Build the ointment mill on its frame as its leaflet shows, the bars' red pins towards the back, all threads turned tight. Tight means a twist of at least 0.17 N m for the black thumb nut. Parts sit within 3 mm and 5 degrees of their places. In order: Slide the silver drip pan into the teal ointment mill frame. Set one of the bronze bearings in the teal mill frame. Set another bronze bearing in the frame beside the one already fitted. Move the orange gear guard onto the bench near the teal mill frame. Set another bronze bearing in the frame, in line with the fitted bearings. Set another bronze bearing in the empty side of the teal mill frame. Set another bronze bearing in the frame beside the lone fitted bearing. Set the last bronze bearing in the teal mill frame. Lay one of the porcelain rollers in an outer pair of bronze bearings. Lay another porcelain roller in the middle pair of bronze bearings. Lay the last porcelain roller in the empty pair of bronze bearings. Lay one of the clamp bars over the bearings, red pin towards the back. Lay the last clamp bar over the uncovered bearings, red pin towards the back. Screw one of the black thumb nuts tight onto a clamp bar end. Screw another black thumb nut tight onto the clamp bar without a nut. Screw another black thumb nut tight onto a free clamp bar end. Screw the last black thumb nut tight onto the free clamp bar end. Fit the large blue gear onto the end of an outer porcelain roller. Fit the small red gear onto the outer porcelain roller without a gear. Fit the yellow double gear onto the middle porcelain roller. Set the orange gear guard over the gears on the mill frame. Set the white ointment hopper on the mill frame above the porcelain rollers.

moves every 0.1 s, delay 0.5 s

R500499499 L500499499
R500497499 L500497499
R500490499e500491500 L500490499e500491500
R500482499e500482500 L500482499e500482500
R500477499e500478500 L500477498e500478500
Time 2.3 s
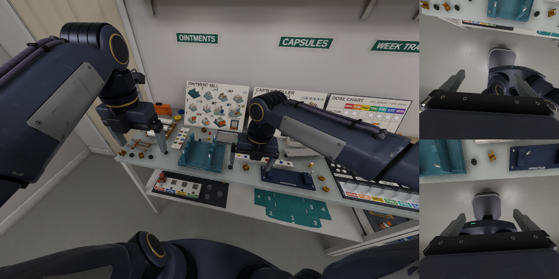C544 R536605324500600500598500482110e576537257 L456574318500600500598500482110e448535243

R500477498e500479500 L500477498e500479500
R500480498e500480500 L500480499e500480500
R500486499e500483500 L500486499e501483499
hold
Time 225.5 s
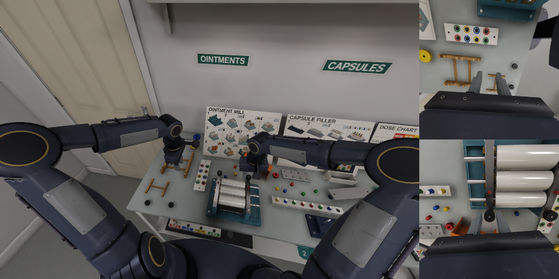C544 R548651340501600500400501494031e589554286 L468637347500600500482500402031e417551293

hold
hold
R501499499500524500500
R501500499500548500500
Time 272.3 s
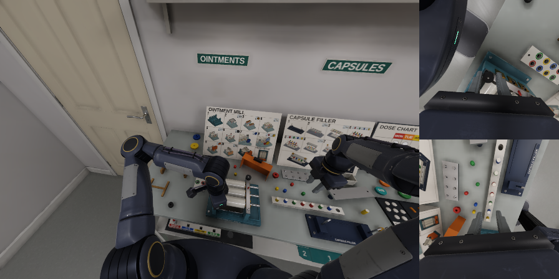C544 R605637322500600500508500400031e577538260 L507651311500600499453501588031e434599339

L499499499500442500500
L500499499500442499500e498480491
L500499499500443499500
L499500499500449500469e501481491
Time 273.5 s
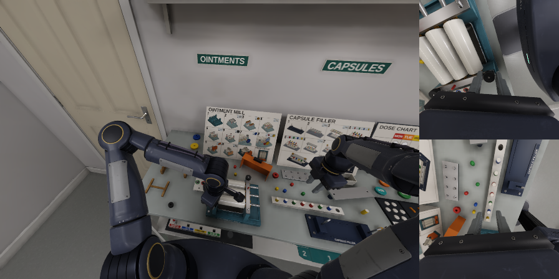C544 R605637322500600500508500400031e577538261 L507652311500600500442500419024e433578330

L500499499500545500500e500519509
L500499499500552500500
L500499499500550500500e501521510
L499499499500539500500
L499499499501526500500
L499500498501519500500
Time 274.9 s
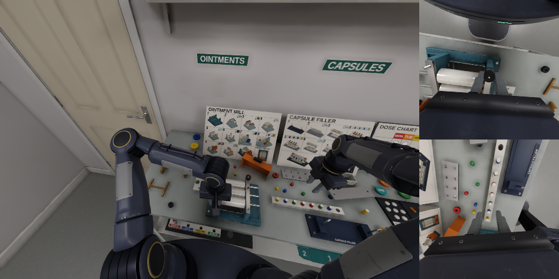C544 R605637322500600500508500400031e577538260 L507651311500600500402500518024e433591336

L498500499500513501500
L498500499500521501500
L498500500500526500500e500513504
L499500500500518500500
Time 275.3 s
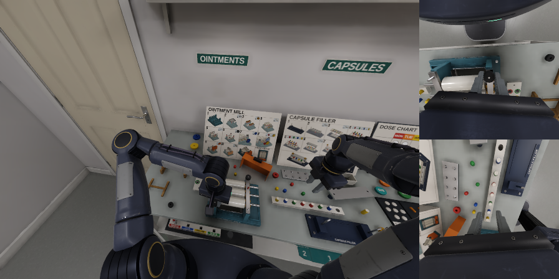C544 R605637322500600500508500400031e577538260 L507651311501600500407501537024e433593337

L498500499501507500500
L499500499500497500500
hold
hold
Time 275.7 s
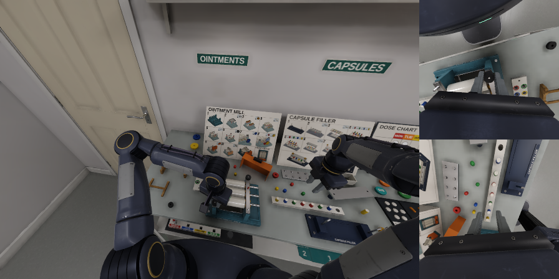C544 R605637322500600500508500400031e577538260 L507652311500600500419500559024e434596338

hold
hold
L499500499500499500510
L499500499500499500507
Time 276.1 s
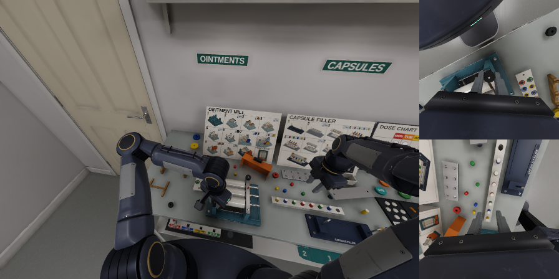C544 R605637322500600500508500400031e577538260 L507652311500600499424501565024e434596338

hold
hold
hold
hold
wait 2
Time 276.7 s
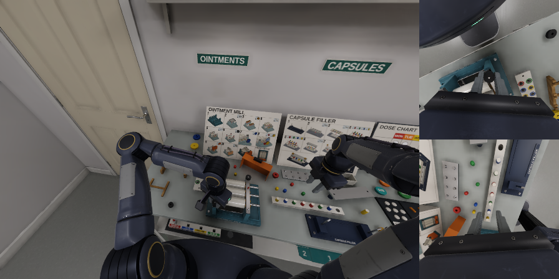C544 R605637322500600500508500400031e577538260 L507652311500600499423501564033e434596338

L500487499500501500500
L498477500500498500503
L489480501501482500500
L479488502500465500500e472484485
L474495503500457499500e467486481
L473499504500454500500e466484478
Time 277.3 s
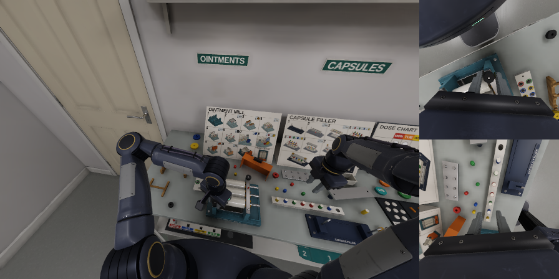C544 R605637322500600500508500400031e577538260 L507651311500600499423501564031e434595338

L473502503500454500500e469484476
L474505503500454500500e470486475
L474507503500454500500e472485473
L474508503500455500500e475485471
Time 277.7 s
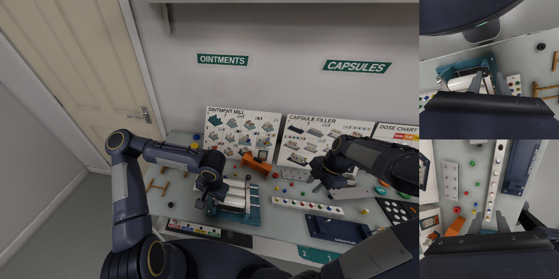C544 R605637322500600500508500400031e577538260 L503644312501600500409501542034e428589334

L474508503500455500500e477485470
L473508503499454500500e479485468
L473508503499453500500e482485467
L474508503500454501500e486485468
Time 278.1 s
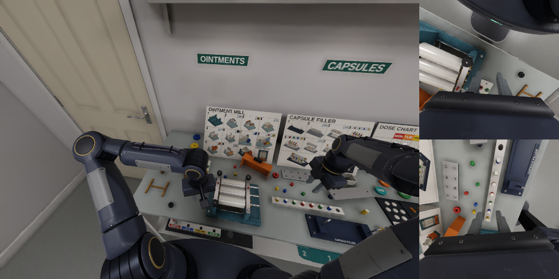C544 R605637322500600500508500400031e577538261 L490645314501600500407501464034e410581320

L474508503500455501500e489485468
L474508503500455500500e491485468
L474508503500454500500e494484469
L474508503500456500500e498485472
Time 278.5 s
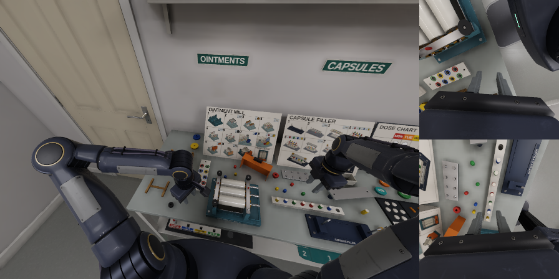C544 R605637322500600500508500400031e577538261 L478649316501600500452501412034e401574306

L477512503500460500500e500488479
L480517502500464500500e501493488
L486526501500475500500e499504504
L492532500500486500500e496514517
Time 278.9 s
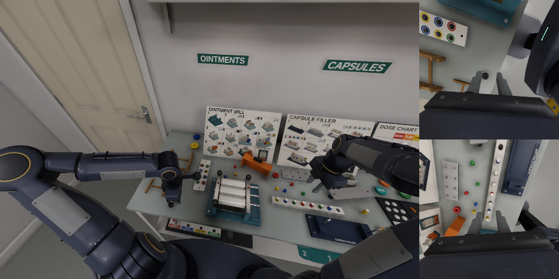C544 R605637322500600500508500400031e577538260 L468652317500600500512500401034e397569295

L497527500e496516520
L499518499e497513514
L501509498
hold
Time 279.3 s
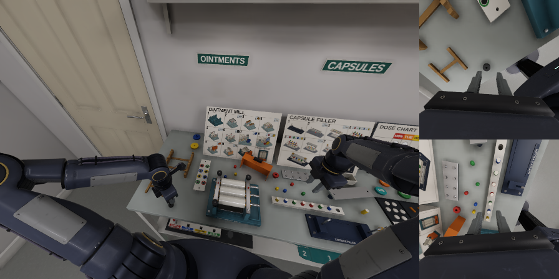C544 R605637322500600500508500400031e577538261 L458658319500600500567500426034e397564286

L500499499
hold
hold
hold
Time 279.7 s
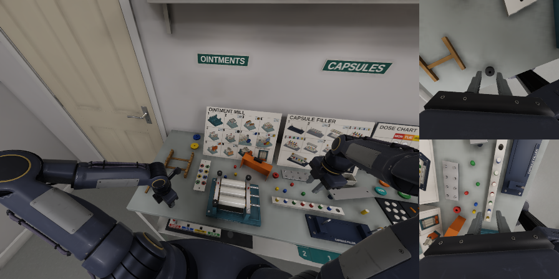C544 R605637322500600500508500400031e577538261 L456670319501600500576499435034e395570292

L500502499
L501505500500499500500
L501509500
L500511499
L501509499500500501500
L501506499
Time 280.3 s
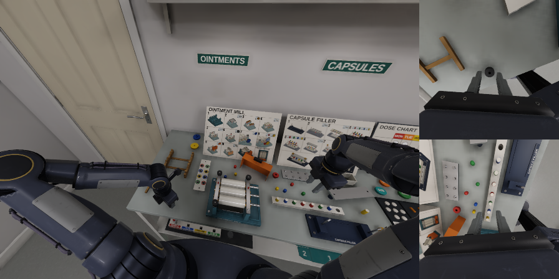C544 R605637322500600500508500400031e577538261 L456671319500600500576500435034e395570293

hold
hold
L500500499501500500466
hold
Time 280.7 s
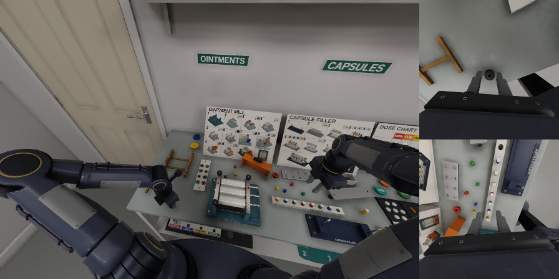C544 R605637322500600500508500400031e577538261 L456675319500600500577500436034e395574297

hold
hold
hold
hold
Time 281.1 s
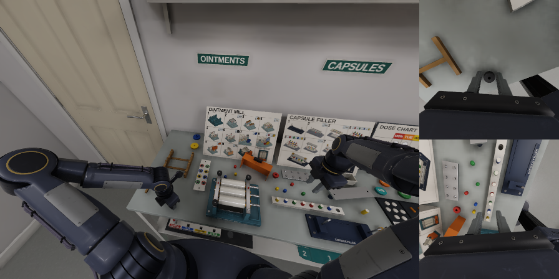C544 R605637322500600500508500400031e577538261 L456676319500600500577500436034e395575298

hold
hold
L500491499
L500480499
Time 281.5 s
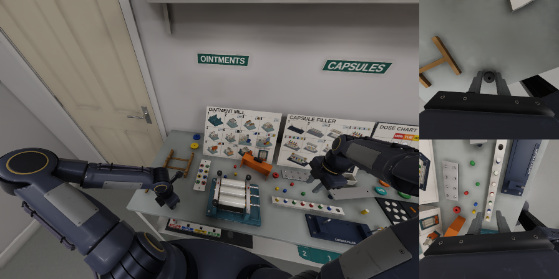C544 R605637322500600500508500400031e577538261 L456677319500600500577501436025e395575298

L502465499500499500500e505475475
L505454498500497500500e509470469
L515455496499491500500
L528462494499483500500
L543471493500475499500
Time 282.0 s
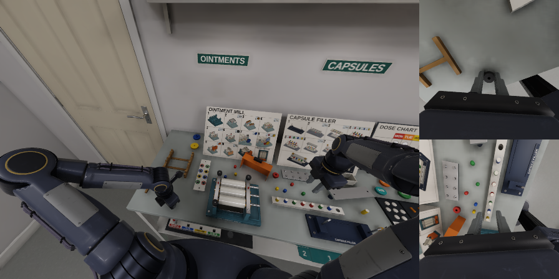C544 R605637322500600500508500400031e577538260 L456674319500600501577501436024e396571295

L553479492500469499500e533486526
L556483491500466499500e535493534
L556485490500466500500e538496535
L556488490500466500500e542498535
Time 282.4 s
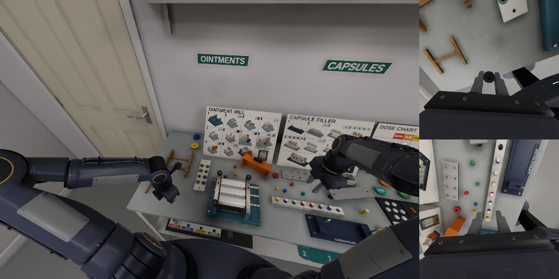C544 R605637322500600500508500400031e577538261 L461656319499600500583501444024e403558286

L559490490500464499500e548499534
L561493490501464499500e553500530
L561496489501464499500e557501525
L560498489500464499500e558502519
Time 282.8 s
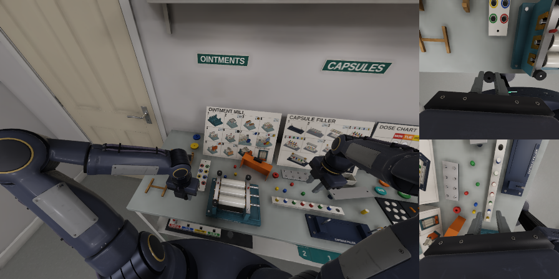C544 R605637322500600500508500400031e577538261 L483647315499600500599501488024e418553299

L558499490500464499500e557503512
L556502491501465499500e556505507
L549505492501470499500e549506502
L528503494501482499500e529504500
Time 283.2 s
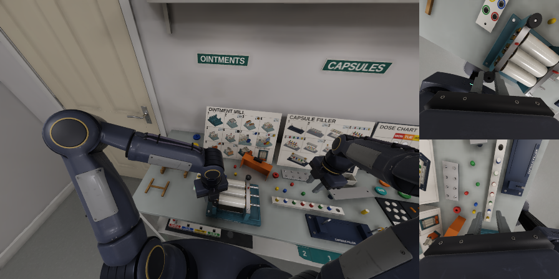C544 R605637322500600500508500400031e577538260 L506643312499600500594501534024e435553310

L509501497e509502500
L499499500
L498499500
hold
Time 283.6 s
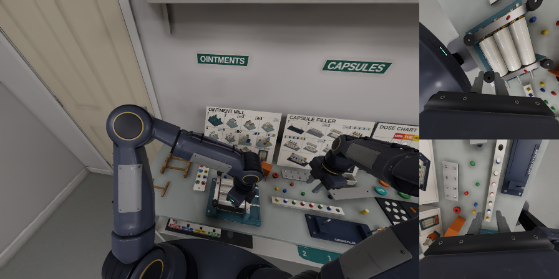C544 R605637322500600500508500400031e577538260 L532643308499600500563501578024e461555316

hold
hold
L500500498
L501500497499500500500
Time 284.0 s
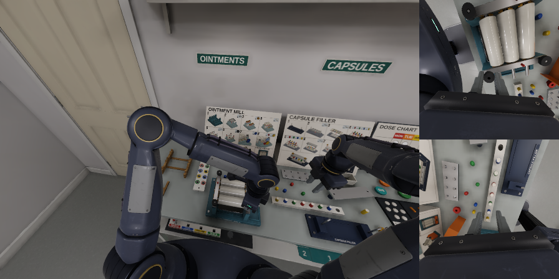C544 R605637322500600500508500400031e577538260 L539644307499600501550500587024e468556316

L502500496
L501501496
L501503497500501499500
L500504497
L499505498
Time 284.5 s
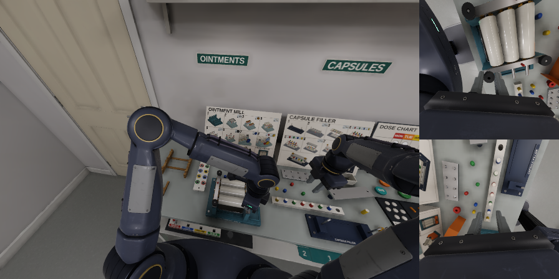C544 R605637322500600500508500400031e577538260 L540644306500600500550500587024e468556316

L499505499
L499505499
L499505499
L499507499
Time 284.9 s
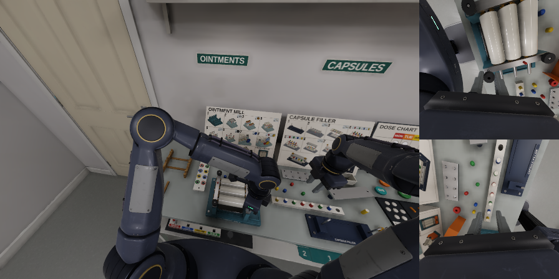C544 R605637322500600500508500400031e577538260 L541645305500600500551500586024e469556316

L499499499
hold
hold
L499500499
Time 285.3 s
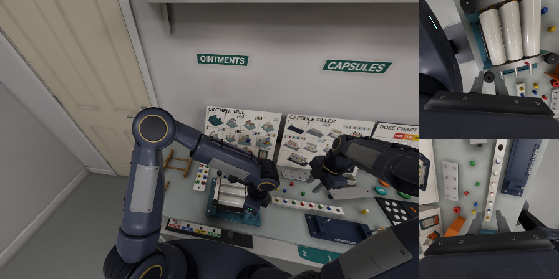C544 R605637322500600500508500400031e577538261 L541647305500600500551500586024e470557316

hold
hold
hold
hold
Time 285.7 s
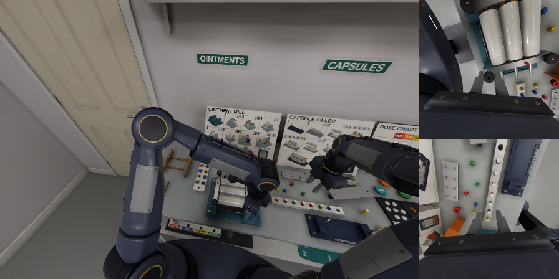C544 R605637322500600500508500400031e577538260 L541647305500600499551500586024e470556316

L499500499
L499502499
L499504499
L499506499
L499500499
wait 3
L500499499
hold
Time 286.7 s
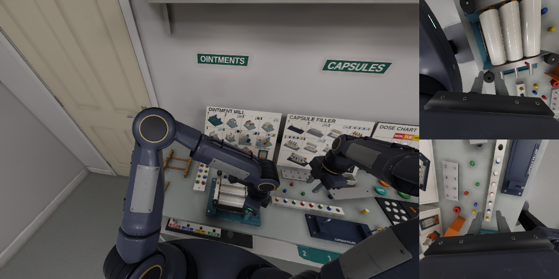C544 R605637322500600500508500400031e577538261 L541647305500600500551500586024e470556316

hold
L499496499
L499491499
L497491501
L494494503
L494497503
L496498501
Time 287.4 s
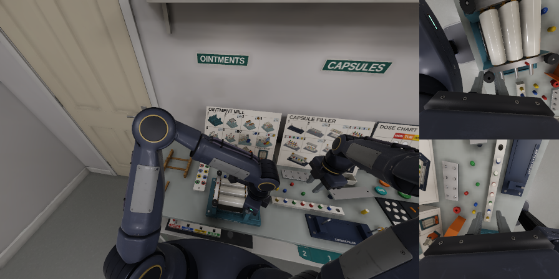C544 R605637322500600500508500400031e577538260 L541647305500600500551500586024e470556316

hold
hold
hold
L499500499500499500500
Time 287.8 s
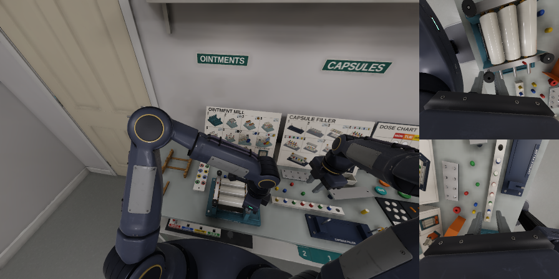C544 R605637322500600500508500400031e577538260 L540644306500600500551500586024e468555315

L500500498
L501501498
L501501497
L502502497501500500500
L502502497
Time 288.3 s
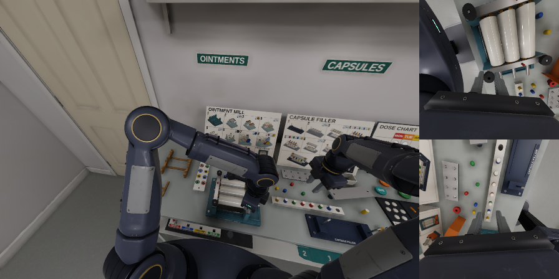C544 R605637322500600500508500400031e577538260 L539644306500600500550500586024e467555315

L501503498
L500504499
L499504499
L499504499
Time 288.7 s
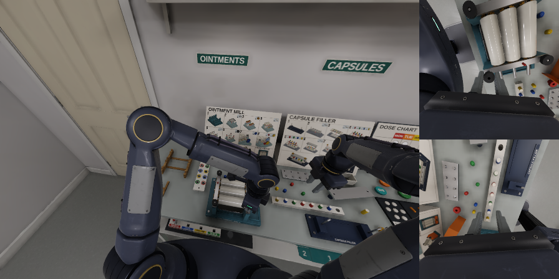C544 R605637322500600500508500400031e577538260 L540645305500600500550500587024e469555315

L499505499
L499505499
L499506499
L499499499
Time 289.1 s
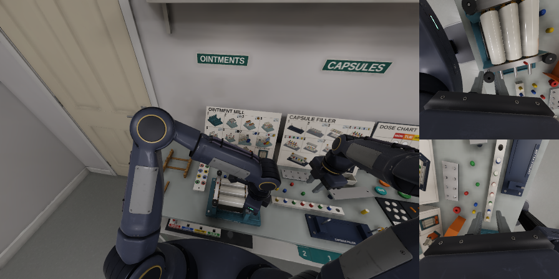C544 R605637322500600500508500400031e577538260 L541646305500600500550500587024e470555315

hold
hold
L499500499
hold
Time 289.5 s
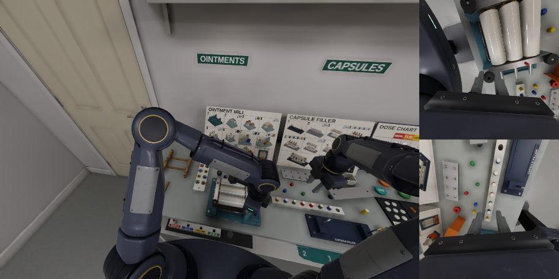C544 R605637322500600500508500400031e577538261 L541647305500600501550499587024e471556315

hold
hold
L499501499
hold
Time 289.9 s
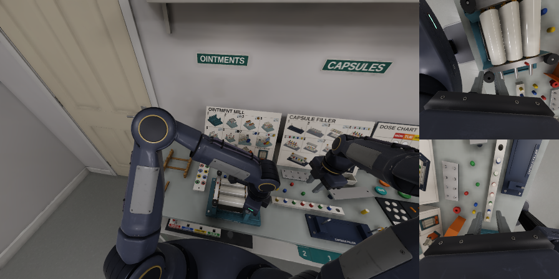C544 R605637322500600500508500400031e577538260 L541647305500600500550500587024e471556315

L499502499
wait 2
L499503499
hold
L500502498
L499502498
L498502499
hold
L500501499
L500501498
L500501499
L500502499
L500502499
L499502499500500500500
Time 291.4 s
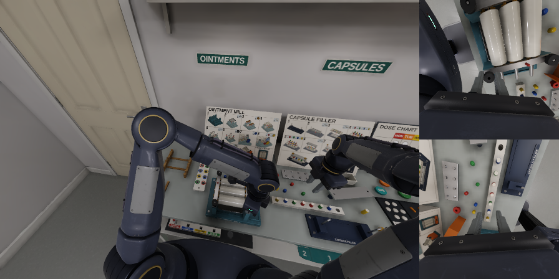C544 R605637322500600500508500400031e577538260 L540648305500600500550500587024e470556315

L499502499
L499502499
L499502499
L500502499
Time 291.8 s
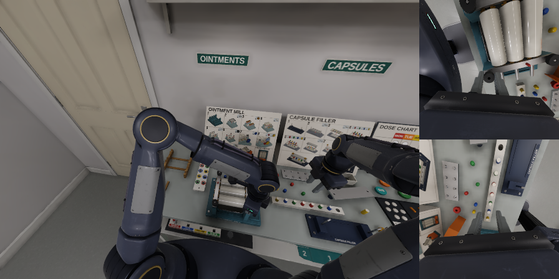C544 R605637322500600500508500400031e577538260 L541649305500600500550500587024e471556315

L500503499
L499503499
hold
hold
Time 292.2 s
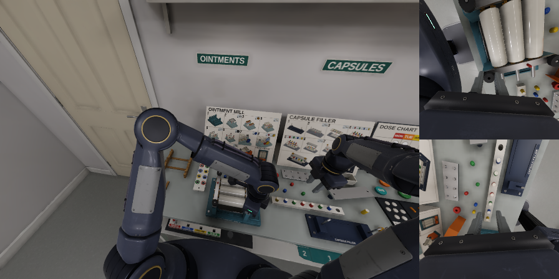C544 R605637322500600500508500400031e577538260 L540650305500600500550500587024e471556316

hold
L498502499
hold
L499499499
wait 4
L499500499500525500500
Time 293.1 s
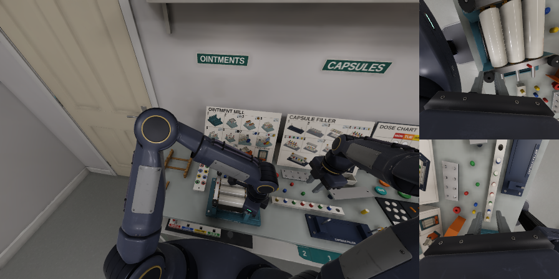C544 R605637322500600500508500400031e577538260 L540650305500600500550500587024e471556315

L500500500500550500500e497514515
L500500500500558500500
L500500500500559500500e496518518
L500500500500558500500
L500500500500559500500e497519516
L500500499500558500500
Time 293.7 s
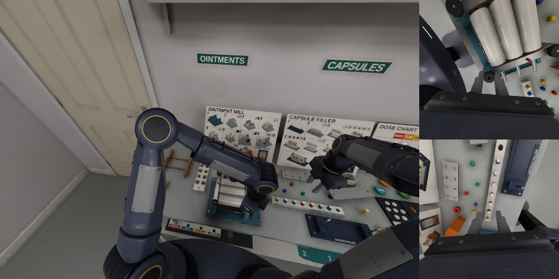C544 R605637322500600500508500400031e577538260 L540650305500600500578500563024e471559318

L500500499500560500500e499520515
L500500499500560500500
L500500499500559500500e500520513
L500500499500560500500
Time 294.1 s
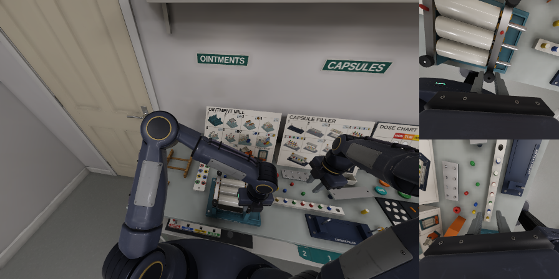C544 R605637322500600500508500400031e577538260 L541650305500600500599500490024e470564324

L500500499500558500500e501519511
L500500499500558500500
L500500499500558500500e501519509
L500500499500558500500
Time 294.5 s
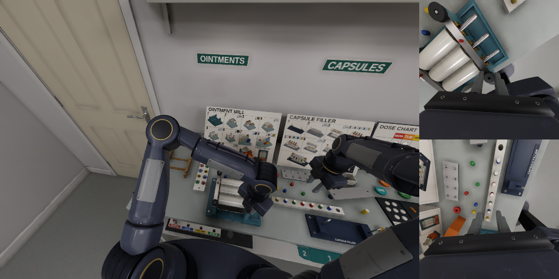C544 R605637322500600500508500400031e577538260 L541650305500600500554500416024e469572330

L500500499500558500500e502519508
L500500499500558500500
L500500499500559500500e502518506
L499500499500558500500
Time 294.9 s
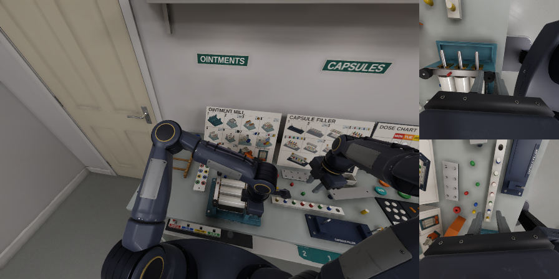C544 R605637322500600500508500400031e577538261 L541650305500600500457500410024e469582335

L499500499500559500500e503517505
L499500499500560500500
L499500499500560500500e503516504
L499500499500559500500
